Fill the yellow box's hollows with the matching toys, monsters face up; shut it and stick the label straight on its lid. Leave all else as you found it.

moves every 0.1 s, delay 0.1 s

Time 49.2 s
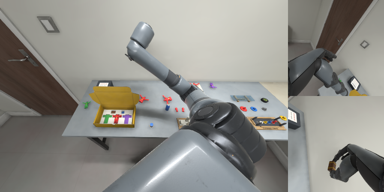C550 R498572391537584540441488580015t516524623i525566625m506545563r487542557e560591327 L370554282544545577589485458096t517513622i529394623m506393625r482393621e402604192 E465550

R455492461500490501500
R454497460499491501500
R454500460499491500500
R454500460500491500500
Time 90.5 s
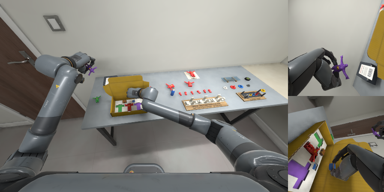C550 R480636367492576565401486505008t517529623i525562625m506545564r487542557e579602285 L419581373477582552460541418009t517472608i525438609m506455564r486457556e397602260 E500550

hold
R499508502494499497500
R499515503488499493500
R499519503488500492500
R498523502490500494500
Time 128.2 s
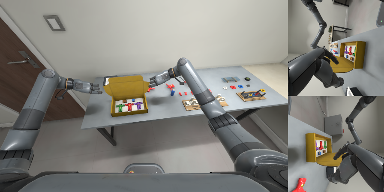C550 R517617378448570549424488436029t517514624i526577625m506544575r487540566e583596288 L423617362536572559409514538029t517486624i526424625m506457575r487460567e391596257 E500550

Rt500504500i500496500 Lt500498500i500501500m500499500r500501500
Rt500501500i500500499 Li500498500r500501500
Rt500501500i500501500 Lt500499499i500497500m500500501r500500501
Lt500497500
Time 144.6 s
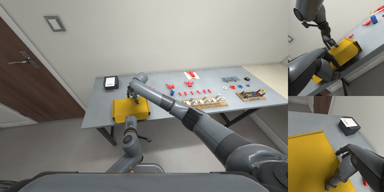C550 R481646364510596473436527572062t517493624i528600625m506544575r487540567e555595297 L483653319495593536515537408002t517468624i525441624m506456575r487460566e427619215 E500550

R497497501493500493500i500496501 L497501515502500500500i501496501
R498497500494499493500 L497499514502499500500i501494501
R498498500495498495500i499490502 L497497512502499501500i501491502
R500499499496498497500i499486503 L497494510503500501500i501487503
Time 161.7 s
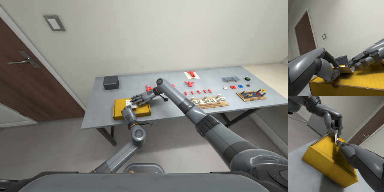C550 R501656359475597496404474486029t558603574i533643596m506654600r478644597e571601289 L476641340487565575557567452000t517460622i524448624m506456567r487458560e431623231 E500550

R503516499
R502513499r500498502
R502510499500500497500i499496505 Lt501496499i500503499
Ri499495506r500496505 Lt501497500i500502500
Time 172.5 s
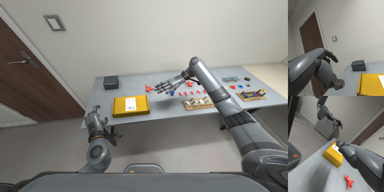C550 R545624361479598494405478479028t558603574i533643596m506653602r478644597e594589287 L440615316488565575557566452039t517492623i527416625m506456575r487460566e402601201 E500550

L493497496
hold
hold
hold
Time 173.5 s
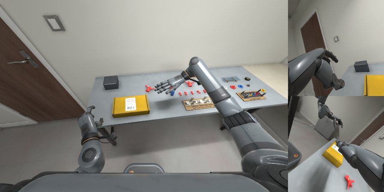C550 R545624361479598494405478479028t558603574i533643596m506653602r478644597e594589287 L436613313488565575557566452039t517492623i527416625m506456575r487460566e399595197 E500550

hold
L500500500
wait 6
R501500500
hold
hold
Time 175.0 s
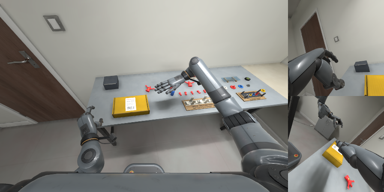C550 R545624361479598494405478479028t558603574i533643596m506653602r478644597e594589287 L436613313488565575557566452039t517492623i527416625m506456575r487460566e399594197 E500550

hold
hold
hold
hold
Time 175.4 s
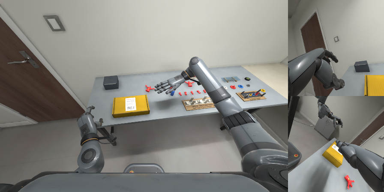C550 R545624361479598494405478479028t558603574i533643596m506653602r478644597e594589287 L436613313488565575557566452039t517492623i527416625m506456575r487460566e399594197 E500550

done
